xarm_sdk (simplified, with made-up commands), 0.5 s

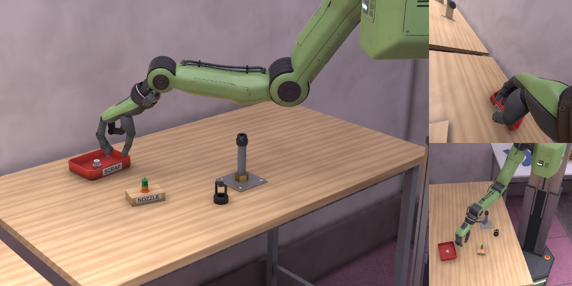R 629 -291 888, 5 -2 -100, 94 -33 5, 25, tips 15 27 125, 24 67 125, 6 67 125, -10 40 66. Base. Camera 510 1298 1528, -7 -93 -37, -100 7 0
arm.set_servo_cartesian([628.5, -291.1, 887.7, 176.9, 0.0, 70.7])
arm.set_gripper_position(220)
arm.move_thumb(14.8, 26.9, 124.6)
arm.move_index(23.5, 66.9, 125.2)
arm.move_middle(5.8, 66.6, 125.2)
arm.move_ring(-10.3, 39.8, 65.7)
base.move(0.0, 0.0, 0.0)

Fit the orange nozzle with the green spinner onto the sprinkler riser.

arm.set_servo_cartesian([569.4, -201.6, 897.1, 177.1, -0.1, 82.5])
arm.set_gripper_position(219)
arm.move_thumb(14.9, 27.4, 124.6)
arm.move_index(23.5, 66.5, 125.2)
arm.move_middle(5.8, 66.1, 125.2)
arm.move_ring(-10.3, 40.3, 65.2)
base.move(-0.2, 0.0, 0.0)
